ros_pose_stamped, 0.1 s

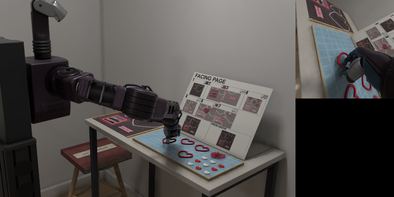R 413 -315 34, 0 0 -100, 83 56 0, 0, tips 15 30 90, 16 44 92, 5 38 54, -9 34 49, -18 34 44. Base. Camera -481 -1122 564, 67 69 -27, 72 -69 1
pose: {position: {x: 0.4131, y: -0.3154, z: 0.0340}, orientation: {x: -0.468, y: -0.884, z: 0.002, w: 0.000}}
gripper: {position: 0.0000}
thumb: {thumb_x: 0.0145, thumb_y: 0.0302, thumb_z: 0.0900}
index: {index_x: 0.0162, index_y: 0.0445, index_z: 0.0916}
middle: {middle_x: 0.0054, middle_y: 0.0378, middle_z: 0.0542}
ring: {ring_x: -0.0086, ring_y: 0.0342, ring_z: 0.0488}
little: {little_x: -0.0181, little_y: 0.0343, little_z: 0.0441}
base: {forward: 0.0000, left: 0.0000, turn_left: 0.000}

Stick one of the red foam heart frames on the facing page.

pose: {position: {x: 0.4312, y: -0.2813, z: 0.0367}, orientation: {x: -0.464, y: -0.886, z: 0.001, w: 0.000}}
thumb: {thumb_x: 0.0149, thumb_y: 0.0338, thumb_z: 0.0885}
index: {index_x: 0.0160, index_y: 0.0409, index_z: 0.0892}
ring: {ring_x: -0.0088, ring_y: 0.0344, ring_z: 0.0487}
little: {little_x: -0.0177, little_y: 0.0343, little_z: 0.0440}
